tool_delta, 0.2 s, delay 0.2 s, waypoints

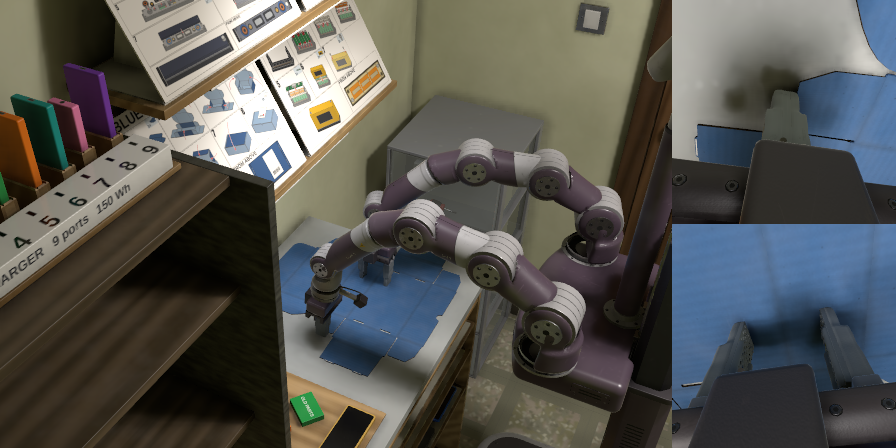R 95 1332 1539, 0 100 0, -88 0 47, 59. L -42 1334 1341, -7 100 3, 48 1 88, 0. Base. Camera 1347, 0 60 80, 100 1 0

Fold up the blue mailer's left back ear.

R500500511500500501501 L501503497490501501501 B500499500
